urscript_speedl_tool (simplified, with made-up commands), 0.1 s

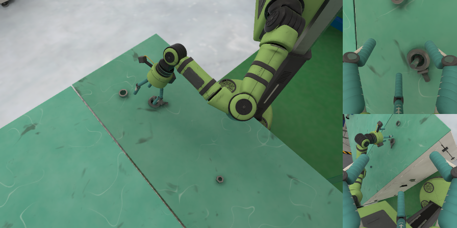R 147 475 911, -58 56 -60, -54 29 79, 102. L -103 756 481, -50 85 -14, 17 26 95, 87. Camera 828, 0 89 46, 100 0 0

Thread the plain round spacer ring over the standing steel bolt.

right: speedl(in_tool([0.000, 0.000, 0.000, 0.00, 0.00, 0.00]), a=5)
right: rq_move(0)
left: speedl(in_tool([0.203, 0.019, 0.058, -0.13, 0.06, 0.20]), a=5)
left: rq_move(77)
